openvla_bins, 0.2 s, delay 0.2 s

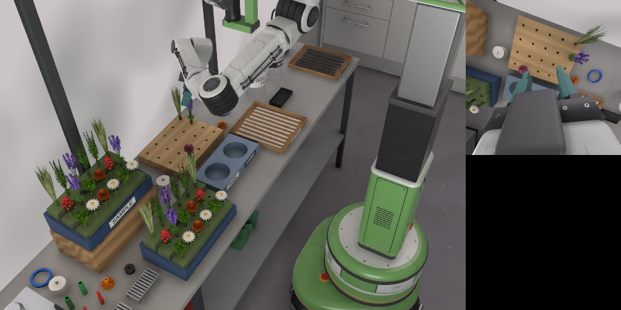R -176 -215 1916, -29 68 68, 3 -70 71, 52. Base. Camera 2192, -5 -71 -70

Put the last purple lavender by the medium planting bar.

125 112 154 129 140 140 142 128 128 128
